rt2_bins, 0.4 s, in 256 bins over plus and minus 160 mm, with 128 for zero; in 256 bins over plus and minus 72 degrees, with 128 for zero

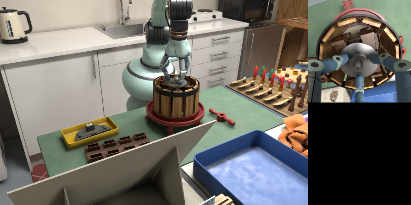R 411 -208 194, -1 0 -100, 74 67 0, 47, tips 0 -33 147, 27 15 146, -27 16 146. Base. Camera 1138 -778 576, -74 48 -47, 54 84 -1

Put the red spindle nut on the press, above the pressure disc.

0 128 128 132 128 128 128 161 128 130 128 126 126 128 129 127 128 128 128 128
